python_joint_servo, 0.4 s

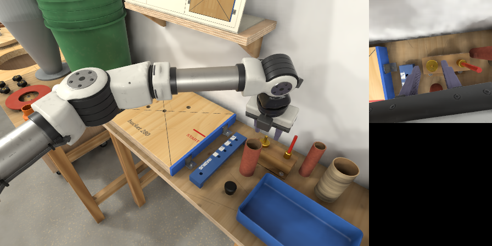R joints -7 98 93 60 96 80 127, 917 -255 94, 32 -1 -95, -1 -100 1, 43. Torso joints 524. Base. Camera 440 -344 534, 57 46 -68, 61 -79 -3
arm.servo_j([-0.127, 1.706, 1.619, 1.041, 1.683, 1.393, 2.213])
arm.gripper.move(0.043)
torso.move(0.524)
base.move(0.000, 0.000, 0.000)

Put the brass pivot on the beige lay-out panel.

arm.servo_j([-0.133, 1.676, 1.639, 1.060, 1.703, 1.360, 2.194])
arm.gripper.move(0.024)
